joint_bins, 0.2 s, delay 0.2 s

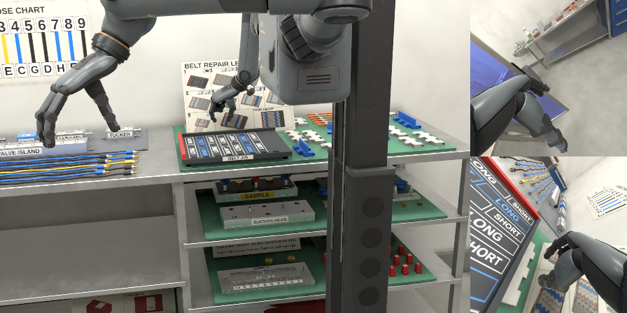R joints 12 123 -97 117 114 37 -21, 172 -663 90, 2 -31 -95, 99 -14 6, 20, tips 17 21 123, 26 72 125, 6 44 75, -13 40 67. L joints 63 107 -60 105 -98 61 -135, 542 404 352, 0 0 -100, -92 -39 0, 96, tips 17 13 122, 29 -106 123, 6 -107 125, -18 -107 121. Torso joints 768. Base. Camera 413 1363 598, -13 -94 -31, -99 15 -3

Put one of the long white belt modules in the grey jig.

127 121 127 123 129 130 128 57 128 128 128 128 128 128 128 128 128 128 128 128 128 128 128 128 128 128 128 255 128 128 128 128 128 128 128 128 128 128 128 128 128 128 128 128
